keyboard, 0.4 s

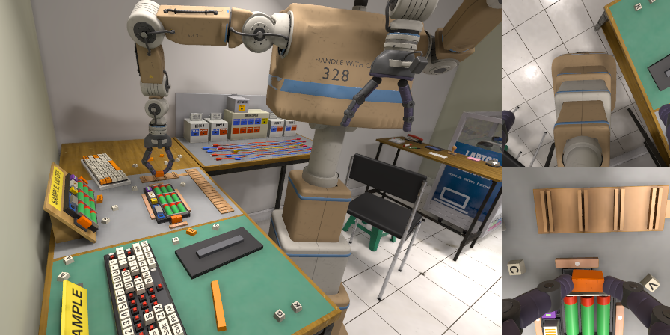R -301 421 897, 0 100 0, 89 0 46, 22, tips 0 -19 145, 0 20 146. L 294 103 578, 0 100 0, -99 0 -10, 126, tips 0 75 146, 0 -74 147. Base. Camera 482, 4 38 92, 99 -11 0

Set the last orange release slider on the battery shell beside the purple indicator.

R> a2 f15 s16 q3 x15
